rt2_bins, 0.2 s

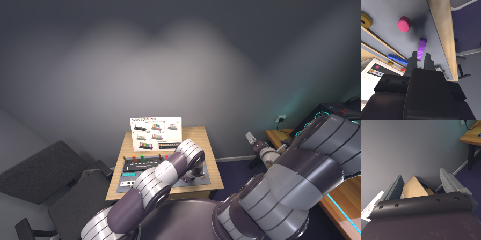R 374 -451 407, 87 -28 -41, -44 -80 -40, 94. L 352 -60 64, 22 30 -93, -79 62 1, 22. Base. Camera 23 -10 933, 72 -6 -70, -9 -100 0

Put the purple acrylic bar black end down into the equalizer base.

0 128 128 128 128 128 128 0 130 132 116 126 128 128 172 128 128 128
